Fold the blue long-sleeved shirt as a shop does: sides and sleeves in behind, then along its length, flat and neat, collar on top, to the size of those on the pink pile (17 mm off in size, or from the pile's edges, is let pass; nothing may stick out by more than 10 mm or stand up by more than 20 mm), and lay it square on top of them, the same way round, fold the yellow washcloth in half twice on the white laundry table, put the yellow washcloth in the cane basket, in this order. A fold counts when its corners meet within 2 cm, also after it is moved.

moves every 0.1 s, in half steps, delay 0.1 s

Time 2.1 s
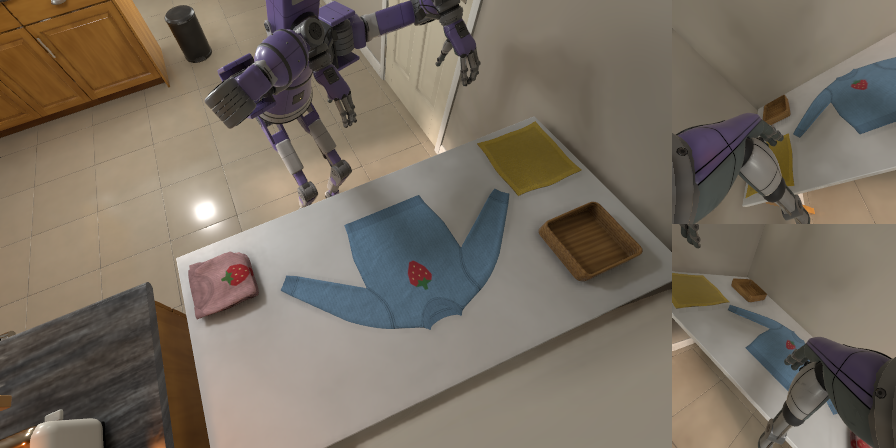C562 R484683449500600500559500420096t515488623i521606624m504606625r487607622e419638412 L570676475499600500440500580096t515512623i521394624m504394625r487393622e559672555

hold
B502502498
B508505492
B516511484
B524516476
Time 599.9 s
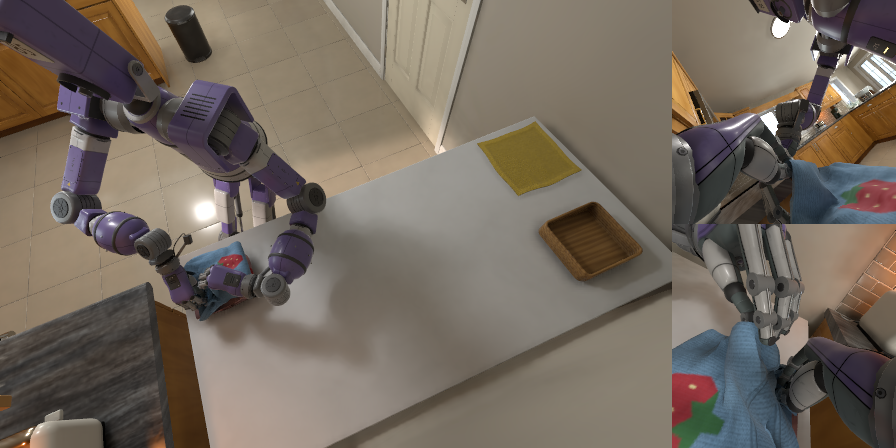C562 R372740321516599498530493405000t516542623i522557625m504555624r488552622e287691376 L385718329422561513560579489000t513459625i520446626m504454625r487453622e455711386

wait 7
R501508502
hold
hold
hold
R501506502501498502500
R501504502
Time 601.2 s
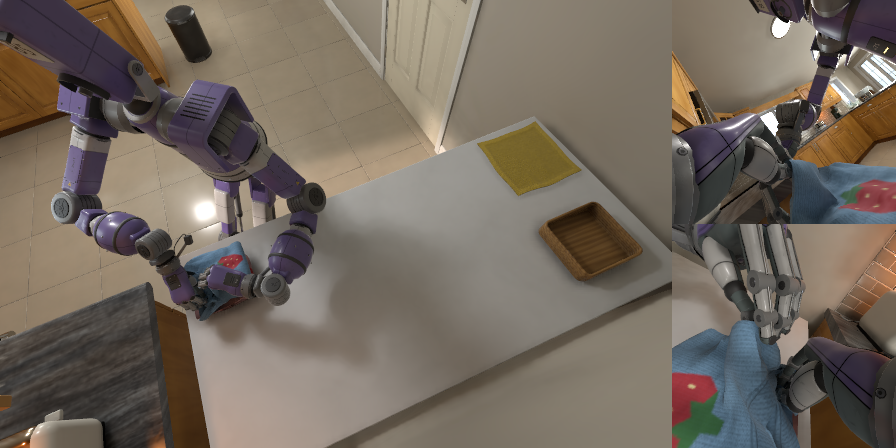C562 R372740321515599498531493405000t516542623i522557625m504555623r488551621e288691376 L385718329422561513560579489000t513459625i520446626m504454625r487453622e455711386

Rt500505498i499495498m500500501r500502500
Rt499497501i499500500m500503502r500507500
Rt499491502i499504501m500506502r500509500
Rt499490502i500505501m500507502r500509500
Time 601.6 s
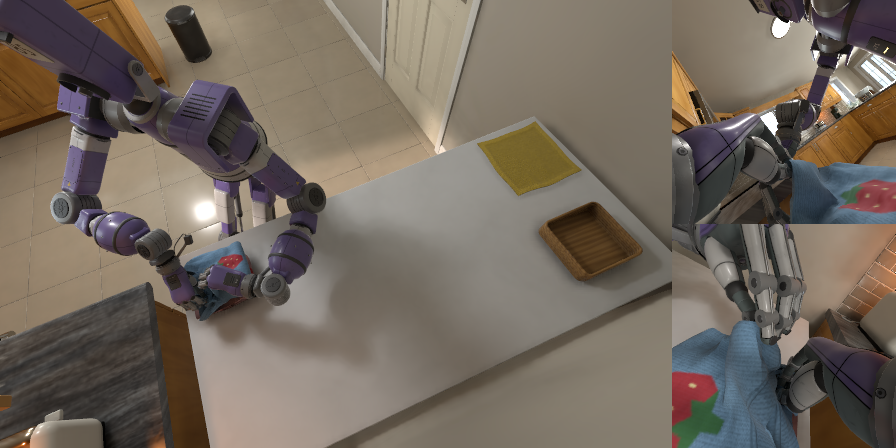C562 R372740321515599498531493405002t515540623i521557625m504556624r488557621e288691376 L385718329422561513560579489000t513459625i520446626m504454625r487453622e455711386

Rt499490501i500506500m500508502
Rt500492501m500508502
Rt500493501i500503500m500507502
Rt500491501i500504500m500509502r500503500
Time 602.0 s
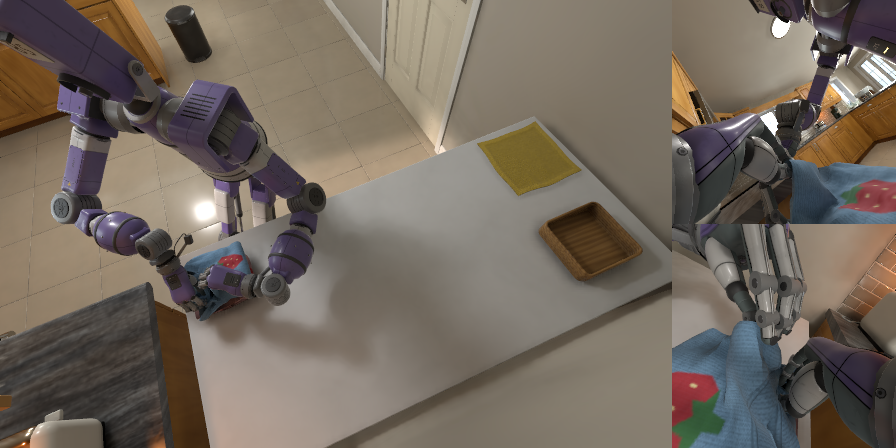C562 R373740321515599498531493405014t515533624i521563625m504561624r488562621e288691376 L385718329422561513560579489000t513459625i520446626m504454625r487453622e455711386

Ri500504500m500509502
Rt500490501i500505500m500510502r500504500
Rt500490500m500509502r500504501
Rt500489500m500510501r500504501
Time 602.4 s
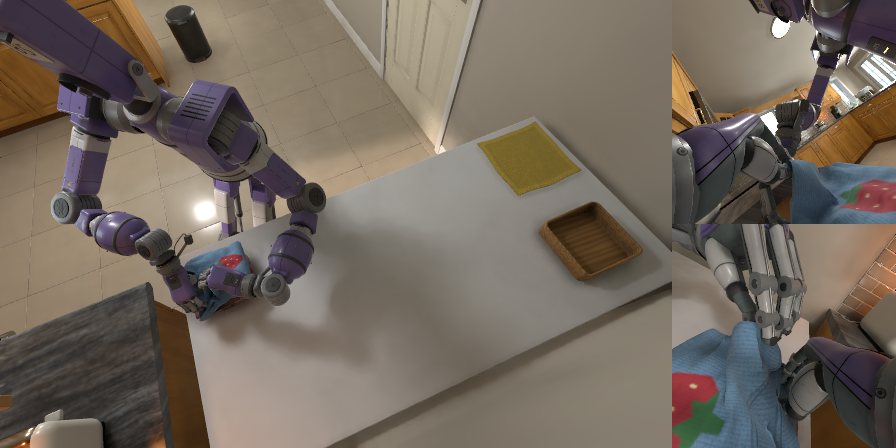C562 R373740321515599498531493405026t515528624i521568625m504569625r488566621e288691376 L385718329422561513560579489000t513459625i520446626m504454625r487453622e455711386

Rt500489500r500504500
Rt500491501r500502500
R498500501t500501501i500498500m500499500r500497500
R498496501t500510499i500495499m500495499r500495500
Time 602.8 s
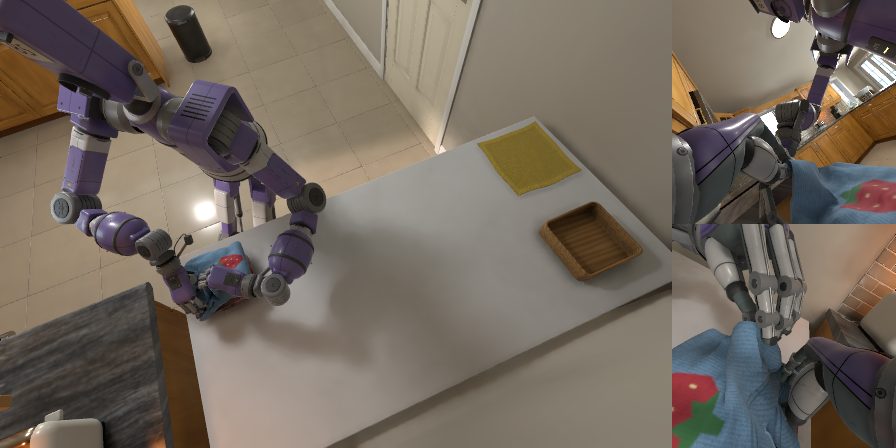C562 R372740321515599498531493405032t515524624i521567625m504573625r488567622e288691376 L385718329422561513560579489000t513459625i520446626m504454625r487453622e455711386

R498488497t501516497i500493498m500493499
R495480494t501513497
R492480489505498504500t500504499i500499500m500498500r500502500
R488484484510496507500t499492502i500506502m500502501r500505500
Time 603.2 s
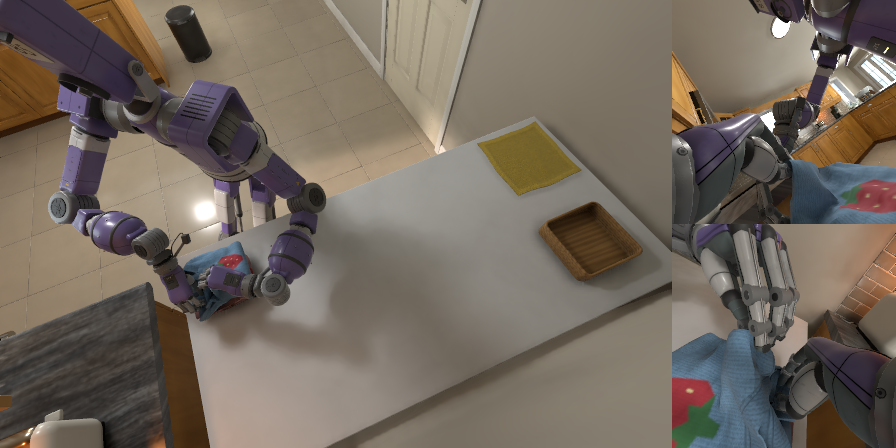C562 R371737320514599500532495405013t516537621i521562623m504567624r488565622e287688374 L385718329422561513560579489000t513459625i520446626m504454625r487453622e455711386

R485482481512496509500t499483503i500512502m500507501r500510500
R481482479512496509500t499489502i500507501m500502500r500504500
R481482479512494509500t500489501i500508500m500506500r500507500
R484482479513494510500t500497500i500501500m500501500r500501500
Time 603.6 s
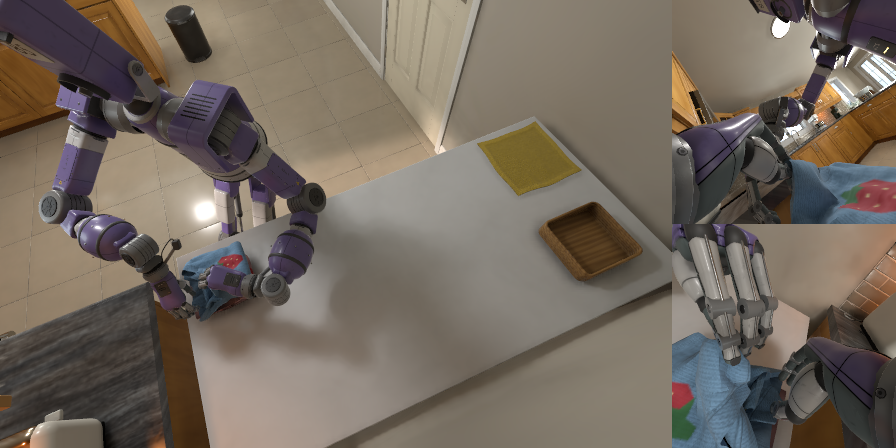C562 R367732315506599510536507407037t515521624i521573625m504573625r488574622e288682370 L385718329422561513560579489000t513459625i520446626m504454625r487453622e455711386

R484484479510496510500t500493500i500506500m500506500r500506500
R485486484509496508500t500494500i500506500m500506500r500505500
R491492492r500505500
hold
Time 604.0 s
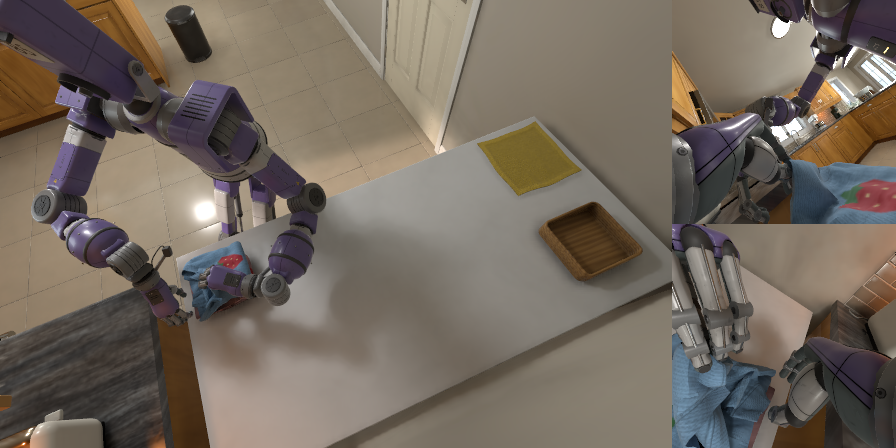C562 R364730313501599516537514408050t515515624i521579625m504579625r488579622e290677367 L385718329422561513560579489000t513459625i520446626m504454625r487453622e455711386

hold
R500500500500500500500
Rt500499500r500501500
R502498496504500499500
R505498494506502498500
R507498492506502498500
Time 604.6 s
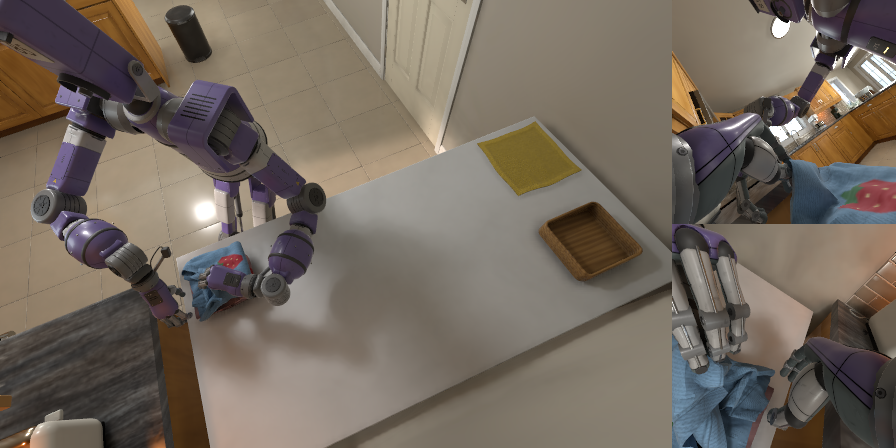C562 R365730312502598518537516409051t515514624i521579625m504580625r488580622e291677366 L385718329422561513560579489000t513459625i520446626m504454625r487453622e455711386

R507498492508500497500t500499500i500501500m500501500r500501500e510492493
R507496492506502495500e510492493
R507498492506502495500t500499500m500501500
R507498492508502497500i500501500
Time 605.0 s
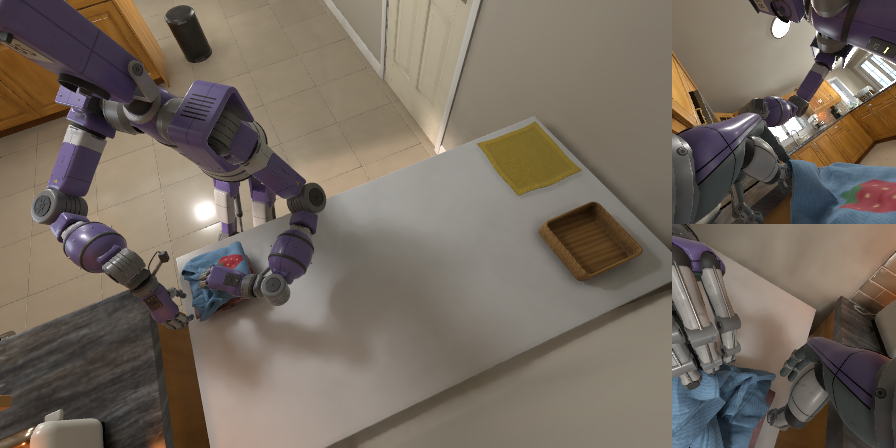C562 R366729311504597522537519409052t515513624i521580625m504580625r488581622e293676365 L385718329422561513560579489000t513459625i520446626m504454625r487453622e455711386

R507500492508502497500t500499500i500501500m500501500r500501500
R510498493509502496500
R508500494509502496500t500499500i500501500m500501500r500501500
R507500492508502497500t500499500
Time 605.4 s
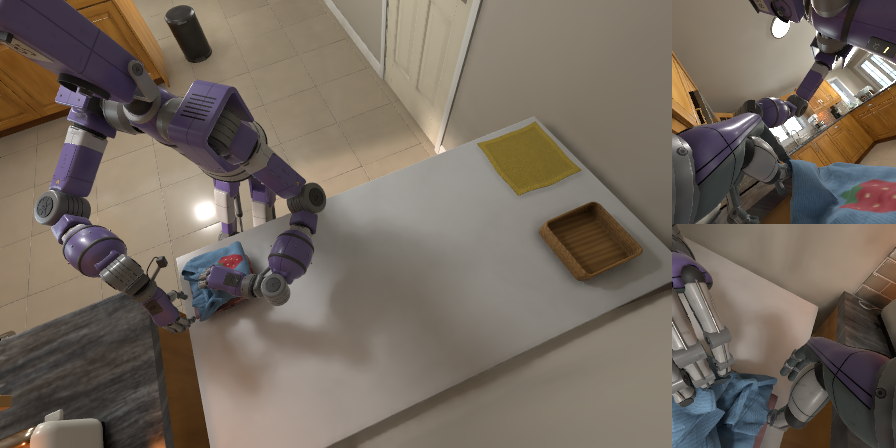C562 R368729309508595530536525410054t515513624i521581625m504581625r488582622e296675364 L385718329422561513560579489000t513459625i520446626m504454625r487453622e455711386

R510500493509502496500t500499500i500501500m500501500r500501500
R508500494509502496500t500499500i500501500
R508500494509502496500t500499500i500501500m500501500r500501500
R508500494509502496500t500499500i500501500m500501500r500501500
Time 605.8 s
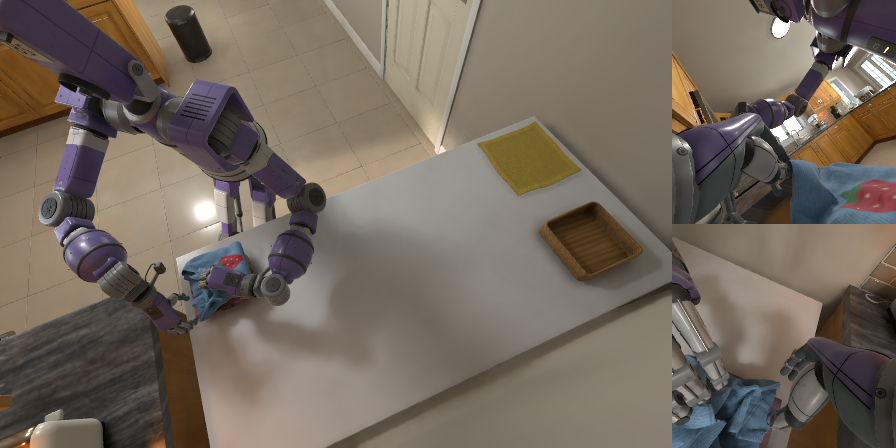C562 R370729308511593535536529411055t515512624i521582625m504582625r488582622e300675363 L385718329422561513560579489000t513459625i520446626m504454625r487453622e455711386

R509502496509502496500t500499500i500501500m500501500r500501500
R511506494510502497500e520494493
R511510494510502497500t500499500i500501500m500501500r500501500e523490490
R512514496510502497500e524492492
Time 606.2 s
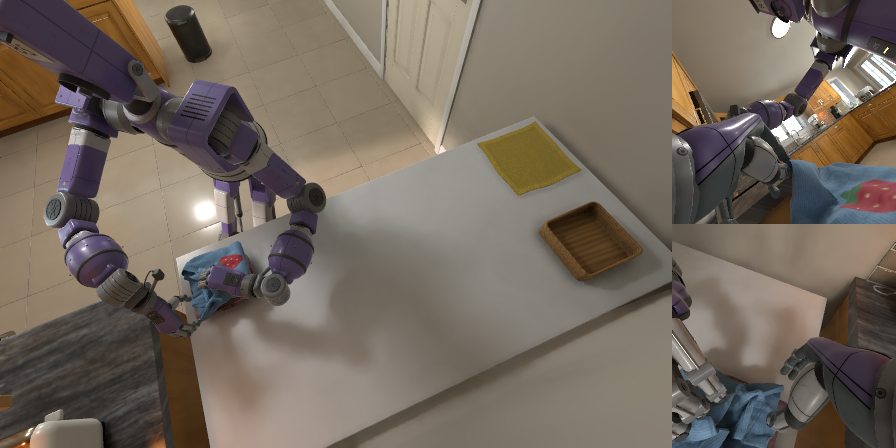C562 R372729307514589542535535413057t515511624i521583625m504583625r488583622e304675361 L385718329422561513560579489000t513459625i520446626m504454625r487453622e455711386

R510518497510502497500t500499500e526496495
R510524497512504499500e530504497
R508526497510504500500t500501500e530508497
R506528498510502500500t500501500m500499500r500499500
